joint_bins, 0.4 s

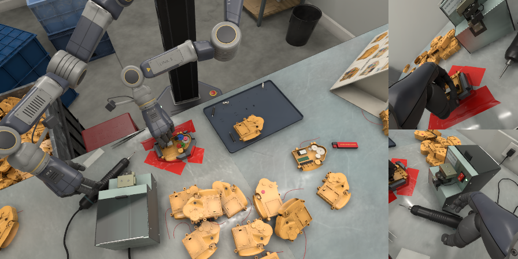R joints 49 68 -36 38 68 -93 -47, 562 -435 82, -23 20 -95, 85 51 -10, 60, tips 15 10 124, 23 84 125, 6 85 125, -10 40 66, -21 39 60. L joints -35 71 -83 49 24 -92 97, 485 -203 27, 16 12 -98, -96 -20 -18, 0, tips 18 -38 106, 19 -51 108, 6 -44 63, -10 -42 56, -22 -42 51. Torso joints 489. Base. Camera 883 -178 738, -50 11 -86, 28 96 -4

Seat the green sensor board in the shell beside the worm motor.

128 128 128 128 128 128 128 161 128 128 128 128 128 128 128 128 128 128 128 128 128 128 128 136 126 134 135 131 133 128 0 128 128 128 128 128 128 128 128 128 128 128 128 128 128 128 128 128 128 128
